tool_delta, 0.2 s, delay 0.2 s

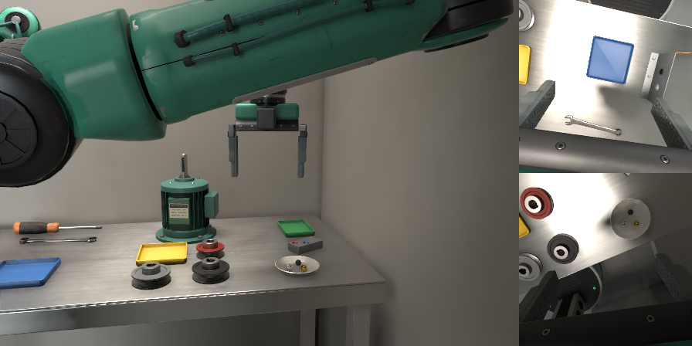R 15 128 745, 0 100 0, 100 0 -8, 110. L -442 72 772, 6 97 -24, -98 1 -19, 110. Camera 327, 0 18 98, 100 0 0

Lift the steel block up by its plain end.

R556525534500501534452 L561480517503536496460
